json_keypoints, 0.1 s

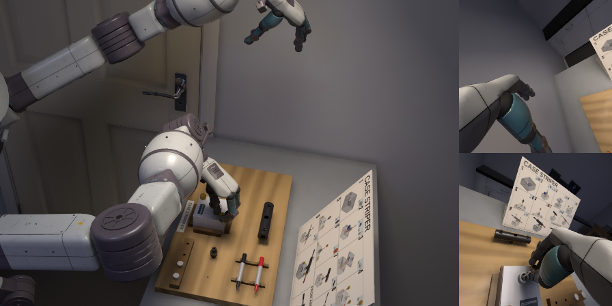R 773 -56 97, 3 -3 -100, 65 -76 4, 8, tips 21 44 153, 34 72 154, 9 72 154. L 939 195 477, -16 34 -93, -99 -4 16, 119, tips 21 14 152, 30 -130 154, 6 -130 154. Base. Camera 548 -1090 1157, 17 76 -63, 98 -17 6
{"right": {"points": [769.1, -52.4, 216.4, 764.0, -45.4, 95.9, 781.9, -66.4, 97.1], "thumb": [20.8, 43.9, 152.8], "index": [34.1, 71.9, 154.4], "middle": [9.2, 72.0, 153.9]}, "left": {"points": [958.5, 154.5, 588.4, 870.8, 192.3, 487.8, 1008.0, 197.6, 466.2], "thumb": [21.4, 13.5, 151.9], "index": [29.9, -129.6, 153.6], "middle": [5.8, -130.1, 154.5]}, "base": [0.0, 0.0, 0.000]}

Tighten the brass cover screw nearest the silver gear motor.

{"right": {"points": [768.2, -52.7, 216.9, 763.4, -46.9, 96.5, 781.5, -64.7, 97.5], "thumb": [20.8, 44.4, 152.8]}, "left": {"points": [958.6, 154.4, 588.5, 870.9, 192.1, 487.9, 1008.1, 197.4, 466.3]}}
